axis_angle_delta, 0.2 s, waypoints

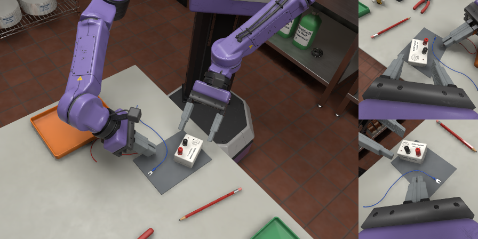R 645 -261 33, -3 70 -72, 100 4 0, 3. L 594 -141 46, 72 -33 -61, -42 -91 0, 69. Camera 1131 -243 758, -63 6 -78, 1 100 7

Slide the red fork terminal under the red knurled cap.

right position: -0.3 0.1 -1.0; rotation: -0.01 0.01 1.00 1.6; gripper: 0.0
left position: 0.0 0.0 0.0
